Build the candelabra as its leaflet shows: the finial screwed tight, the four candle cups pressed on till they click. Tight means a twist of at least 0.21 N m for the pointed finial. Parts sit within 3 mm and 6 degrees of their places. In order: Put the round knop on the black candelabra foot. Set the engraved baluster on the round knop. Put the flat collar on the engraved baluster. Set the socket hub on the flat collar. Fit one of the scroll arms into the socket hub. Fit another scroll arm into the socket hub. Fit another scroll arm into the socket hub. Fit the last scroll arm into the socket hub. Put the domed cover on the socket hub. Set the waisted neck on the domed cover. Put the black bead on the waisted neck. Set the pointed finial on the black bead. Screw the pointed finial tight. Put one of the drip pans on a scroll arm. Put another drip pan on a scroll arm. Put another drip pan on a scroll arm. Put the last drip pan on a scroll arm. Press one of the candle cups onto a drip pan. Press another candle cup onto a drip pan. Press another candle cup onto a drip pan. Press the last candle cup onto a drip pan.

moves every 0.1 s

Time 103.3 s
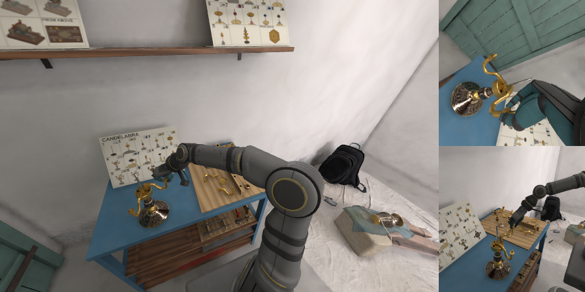C535 R447616351489595530401491491006t514525604i514549605m506538552e539556297

R496508503
R499506502t501525490
R500506501
hold
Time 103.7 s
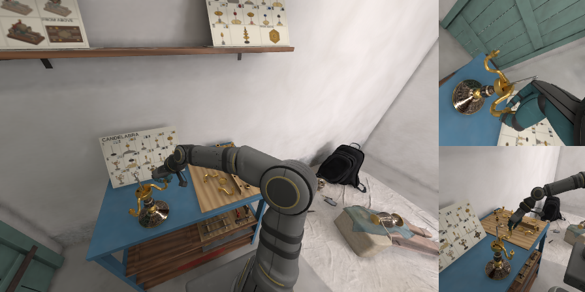C535 R446618352491595531401493491006t514525604i514549605m506538552e537556298

hold
hold
hold
R500495500
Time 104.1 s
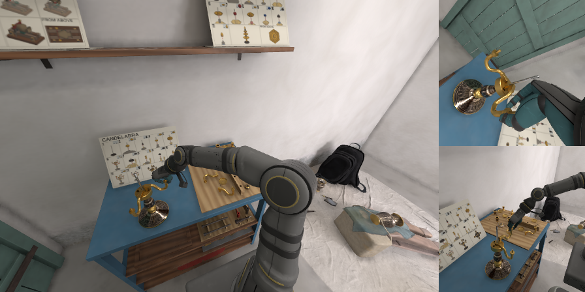C535 R446619352491595531401493491006t514524604i513548605m506538552e537556298

R500491500
R500491500
hold
hold
